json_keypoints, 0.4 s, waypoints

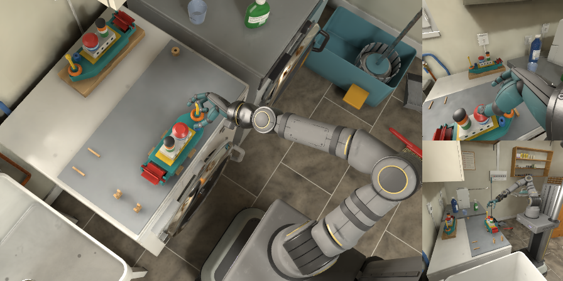R 481 -129 198, 48 62 -62, 78 -62 -1, 34, tips 12 8 104, 12 72 105, 5 36 62. Base. Camera 244 220 1264, 14 -28 -95, -82 -57 5
{"arm": {"points": [423.7, -203.2, 272.2, 460.2, -112.3, 197.8, 502.5, -145.9, 197.2], "thumb": [12.3, 7.7, 104.4], "index": [12.2, 72.5, 105.1], "middle": [5.5, 36.3, 62.2]}, "base": [0.0, 0.0, 0.000]}

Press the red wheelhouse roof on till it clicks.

{"arm": {"points": [380.7, -247.2, 286.1, 425.0, -160.0, 211.7, 464.0, -196.2, 211.5], "thumb": [12.1, 7.1, 104.0], "index": [12.9, 70.4, 105.5], "middle": [5.4, 36.2, 62.3]}}
